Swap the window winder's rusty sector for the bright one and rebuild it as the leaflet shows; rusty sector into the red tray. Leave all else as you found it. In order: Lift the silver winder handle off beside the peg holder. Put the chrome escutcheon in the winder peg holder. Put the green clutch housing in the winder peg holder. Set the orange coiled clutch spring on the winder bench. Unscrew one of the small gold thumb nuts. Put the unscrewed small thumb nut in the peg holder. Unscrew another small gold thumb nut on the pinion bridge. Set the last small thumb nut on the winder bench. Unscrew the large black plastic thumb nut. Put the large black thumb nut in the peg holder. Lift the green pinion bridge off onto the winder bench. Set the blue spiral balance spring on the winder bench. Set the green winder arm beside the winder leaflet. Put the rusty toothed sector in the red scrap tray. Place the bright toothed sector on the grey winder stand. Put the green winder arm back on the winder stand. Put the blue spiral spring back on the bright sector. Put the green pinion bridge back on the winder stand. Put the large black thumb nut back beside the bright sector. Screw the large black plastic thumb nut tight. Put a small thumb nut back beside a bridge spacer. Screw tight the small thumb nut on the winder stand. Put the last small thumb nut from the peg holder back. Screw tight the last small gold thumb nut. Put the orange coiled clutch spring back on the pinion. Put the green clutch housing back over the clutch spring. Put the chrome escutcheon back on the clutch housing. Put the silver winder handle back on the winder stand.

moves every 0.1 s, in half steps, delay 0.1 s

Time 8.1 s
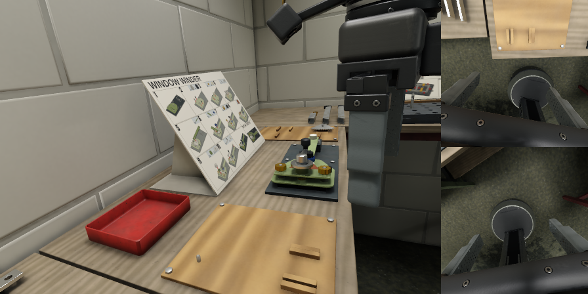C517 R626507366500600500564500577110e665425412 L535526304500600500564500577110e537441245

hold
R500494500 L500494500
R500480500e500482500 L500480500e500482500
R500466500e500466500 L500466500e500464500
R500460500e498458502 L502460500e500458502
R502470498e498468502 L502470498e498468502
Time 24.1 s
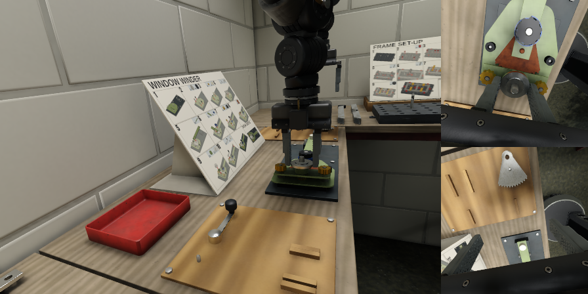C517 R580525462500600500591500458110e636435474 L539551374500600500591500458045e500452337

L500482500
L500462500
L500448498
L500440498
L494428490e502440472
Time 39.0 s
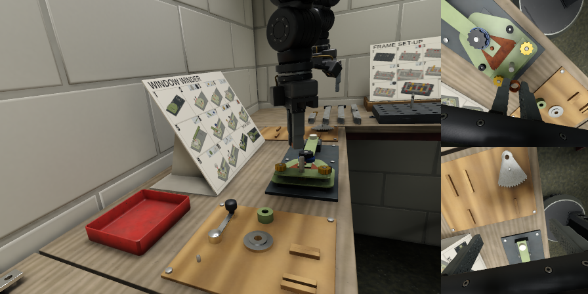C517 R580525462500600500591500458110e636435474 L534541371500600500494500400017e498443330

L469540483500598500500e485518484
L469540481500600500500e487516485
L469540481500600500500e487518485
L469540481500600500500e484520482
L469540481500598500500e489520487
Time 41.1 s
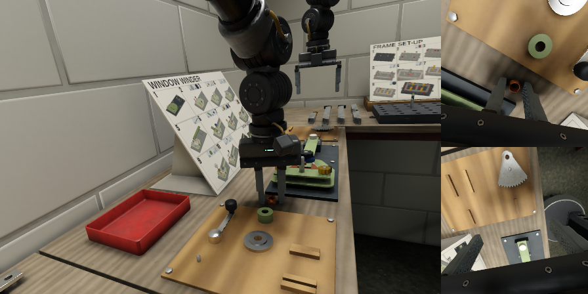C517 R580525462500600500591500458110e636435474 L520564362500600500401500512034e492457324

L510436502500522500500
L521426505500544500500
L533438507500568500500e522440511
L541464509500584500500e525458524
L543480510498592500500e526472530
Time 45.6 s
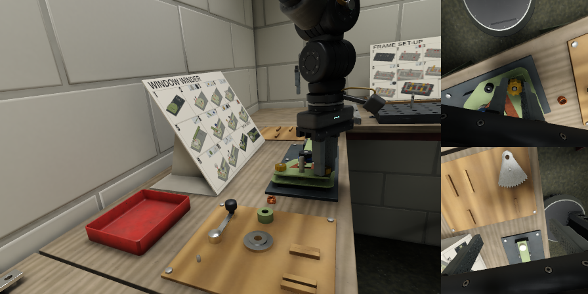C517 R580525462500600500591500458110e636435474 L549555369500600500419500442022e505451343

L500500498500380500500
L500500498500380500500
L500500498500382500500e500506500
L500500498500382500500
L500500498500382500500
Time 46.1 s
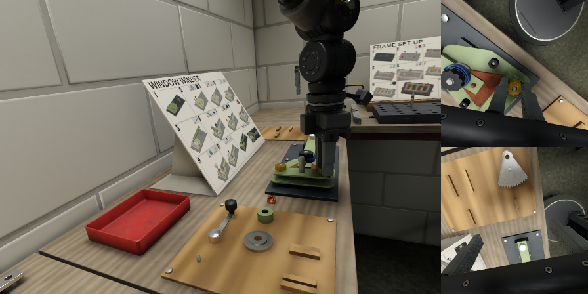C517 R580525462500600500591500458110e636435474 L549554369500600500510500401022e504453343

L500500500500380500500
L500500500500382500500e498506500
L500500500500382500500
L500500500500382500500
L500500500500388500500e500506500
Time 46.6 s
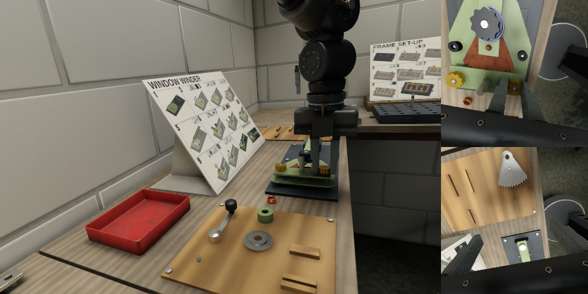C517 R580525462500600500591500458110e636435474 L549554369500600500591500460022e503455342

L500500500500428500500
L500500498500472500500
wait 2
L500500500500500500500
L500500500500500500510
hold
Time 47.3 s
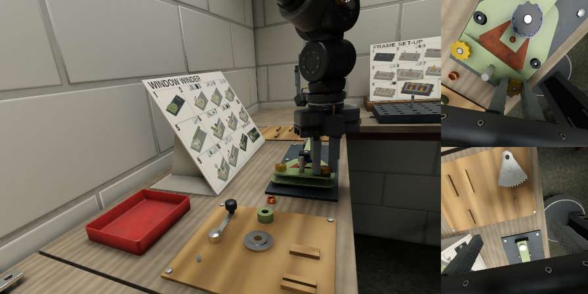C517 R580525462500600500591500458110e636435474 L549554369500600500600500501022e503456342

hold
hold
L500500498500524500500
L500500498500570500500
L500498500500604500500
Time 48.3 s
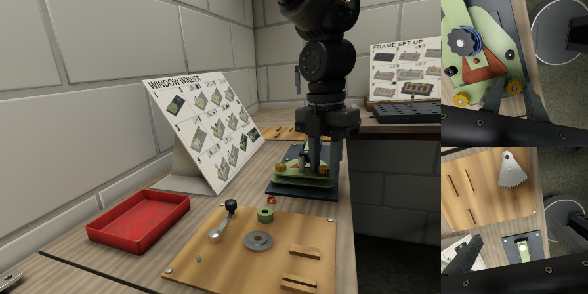C517 R580525462500600500591500458110e636435474 L549554369500600500551500414032e504454342

L500500500500618500500
L500500500500618500500e505490503
L500500500500618500500
L500500498500616500500
L500500498500618498500e500490498
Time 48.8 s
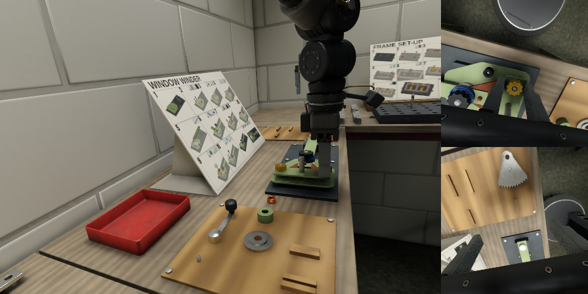C517 R580525462500600500591500458110e636435474 L549554369500600500452500413032e505452343

L500500500500618498500
L498498500500616500500
L500498500500616500500e505488503
L500500500500618500500
L500500500500618500500
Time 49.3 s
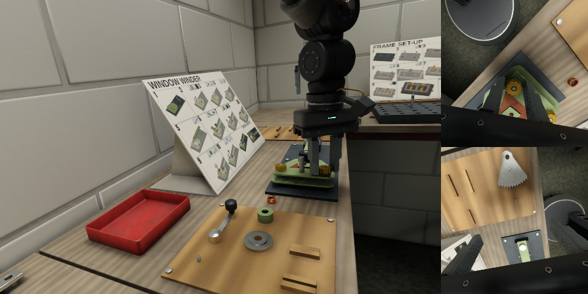C517 R580525462500600500591500458110e636435474 L549554369500600500400500498032e506450343

L500500498500618500500e505490503
L500500498500618500500
L500500500500618500500
L500500500500616500500e504486501
L500500500500616498500
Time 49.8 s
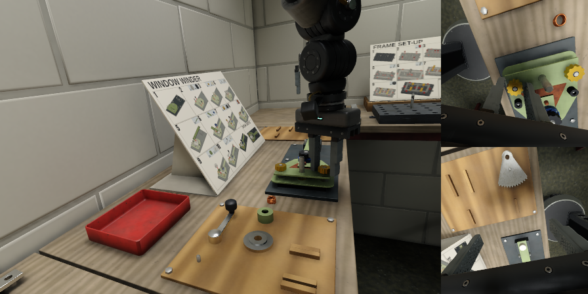C517 R580525462500600500591500458110e636435474 L549554369500600500449500586032e507448344

L500500500500618500500
L500498500500594500500
L500500500500548500500
L500500500
hold
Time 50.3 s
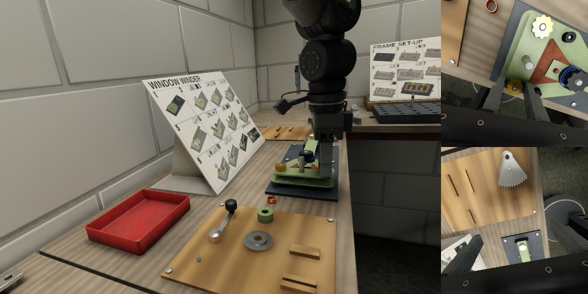C517 R580525462500600500591500458110e636435474 L549554369500600500529500596032e508446345

hold
L500500498500500500468
hold
hold
hold
L500500498498474500500
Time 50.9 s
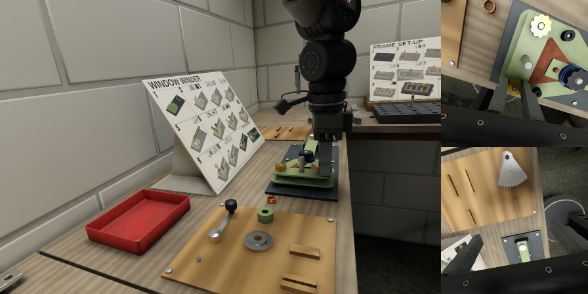C517 R580525462500600500591500458110e636435474 L549554369500600500530500595023e508446345

L500500498498430500500e500500500
L500498498500396500500
L500498498500384500500
L500498498500382500500
L500500498500382500500e496508499
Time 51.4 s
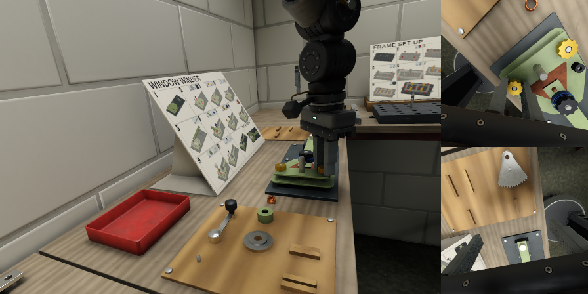C517 R580525462500600500591500458110e636435474 L549554369500600500469500595022e508447344

L500500498500382500500
L500500498500382500500
L500500498500384500500e495506497
L500500498500384500500
L500498498500382500500
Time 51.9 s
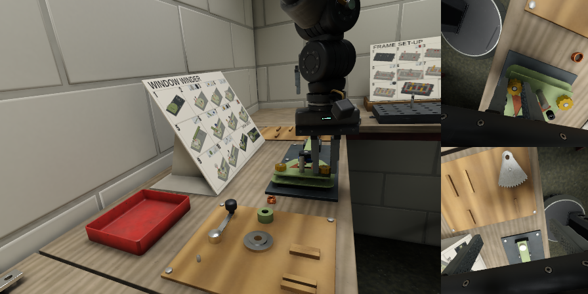C517 R580525462500600500591500458110e636435474 L549554369500600500402500520022e506449344

L500498498500380500500
L500498498500380500500e495506497
L500498498500382500500
L500498498500384500500
L500498498500382500500e497506497
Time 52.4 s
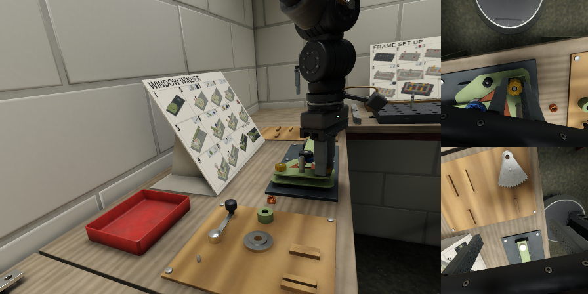C517 R580525462500600500591500458110e636435474 L549554369500600500434500425022e505451343

L500498498500382500500
L500498498500382500500
L500498498500382500500e495506497
L500498498500382500500
L500498498500380500500
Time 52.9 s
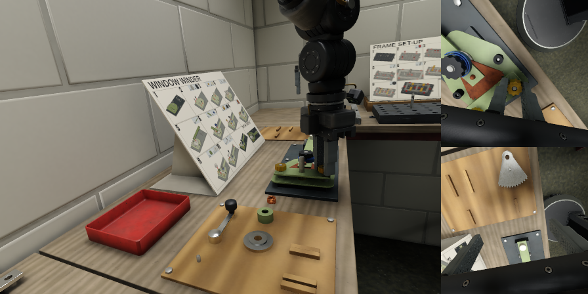C517 R580525462500600500591500458110e636435474 L549554369500600500531500405022e504454342

L500498498500382500500e500506500
L500498500500384500500
L500498500500382500500
L500498500500408500500
L500500500500450500500
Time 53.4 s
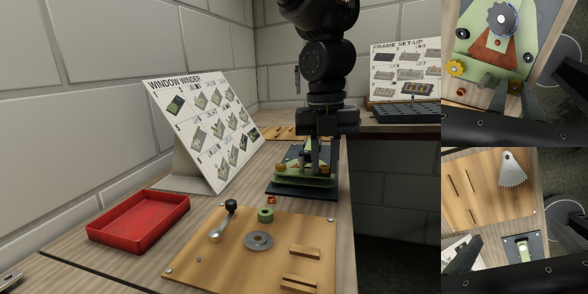C517 R580525462500600500591500458110e636435474 L549554369500600500598500479022e503456342

hold
hold
hold
L500500500500500500510
hold
hold
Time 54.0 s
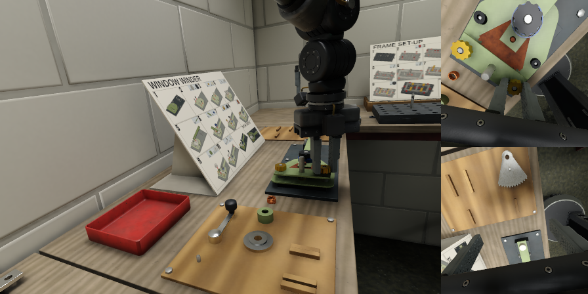C517 R580525462500600500591500458110e636435474 L549554369500600500600500501022e503457342

hold
L500498498500524500500e502490500
L500498498500570500500
L500500500500604500500
L500500500500616500500e505490503
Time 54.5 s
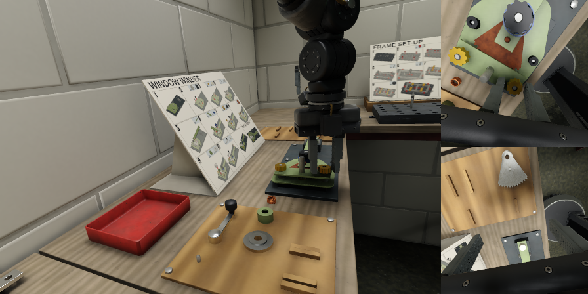C517 R580525462500600500591500458110e636435474 L549554369500600500598500480032e503455342

L500500500500618500500
L500500500500618500500
L500500500500618500500
L500500500500618500500e505488503
L500500500500618500500
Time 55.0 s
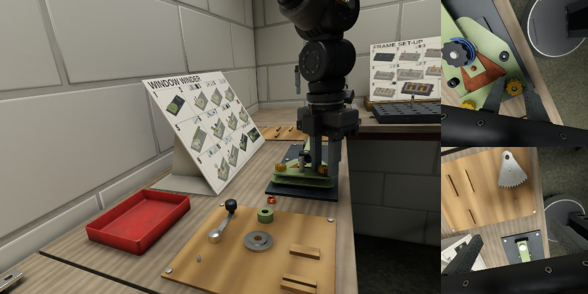C517 R580525462500600500591500458110e636435474 L549554369500600500532500405032e504454342

L500498500500616500500
L500498498500618500500
L500500498500618500500e502488500
L500500500500618500500
L500500500500616500500
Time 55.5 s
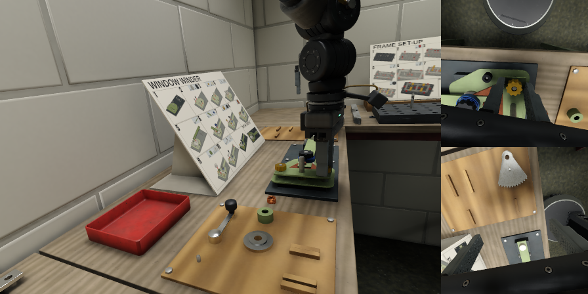C517 R580525462500600500591500458110e636435474 L549554369500600500434500425032e505451343

L500500500500618500500e505490503
L500500498500618498500
L500500500500618498500
L500500500500616500500e505490503
L500500500500618500500
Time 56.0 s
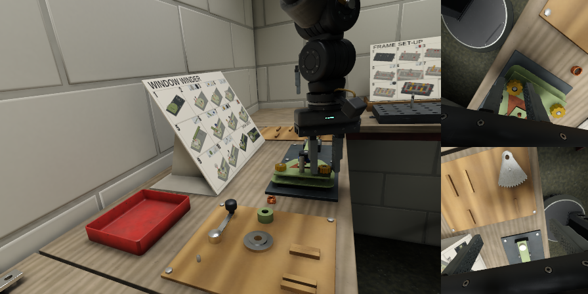C517 R580525462500600500591500458110e636435474 L549554369500600500402500519032e506449343

L500498498500616500500
L500498500500618500500e507490504
L500500500500618500500
L500500500500618500500
L500500500500616500500e504486501
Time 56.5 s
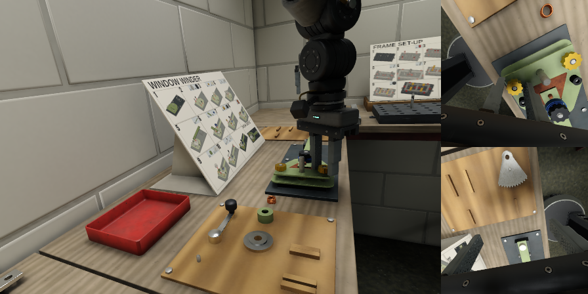C517 R580525462500600500591500458110e636435474 L549554369500600500468500595032e508447344

L500500500500592500500
L500500498500550500500
hold
hold
hold
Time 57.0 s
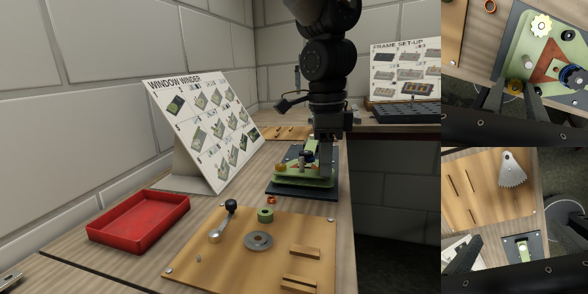C517 R580525462500600500591500458110e636435474 L549554369500600500530500595032e509445345

L500500500500498500468
hold
hold
hold
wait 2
L500500498500476500500
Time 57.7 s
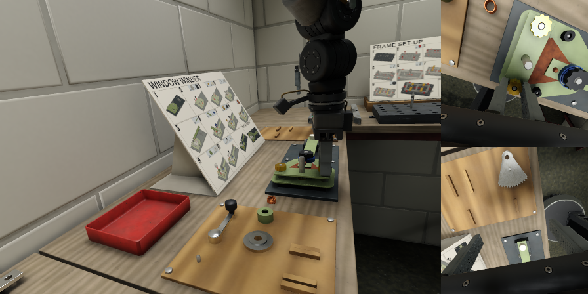C517 R580525462500600500591500458110e636435474 L549554369500600500529500596022e509445345

L500500498500432500500
L500500498500396500500
L500500498500384500500e498506500
L500500498500382500500
L500500498500382500500
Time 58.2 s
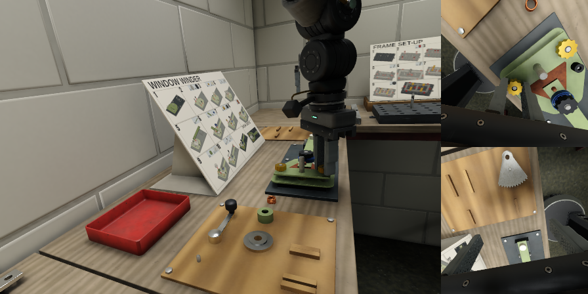C517 R580525462500600500591500458110e636435474 L549554369500600500468500595022e508447344

L500500498500382500500
L500500498500384500500e493506496
L500500498500382500500
L500500498500382500500
L500500498500382500500e495504497
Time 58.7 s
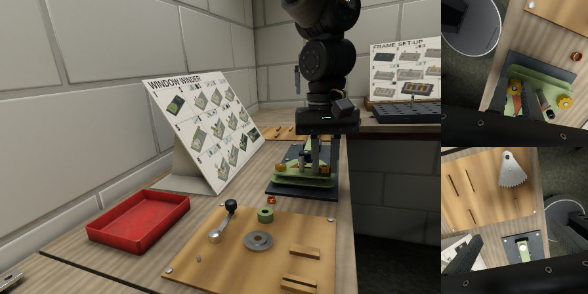C517 R580525462500600500591500458110e636435474 L549554369500600500402500520022e506449344

L500500498500380500500
L500500498500380500500
L500500498500384500500
L500500498500382500500e495508497
L500500498500384500500
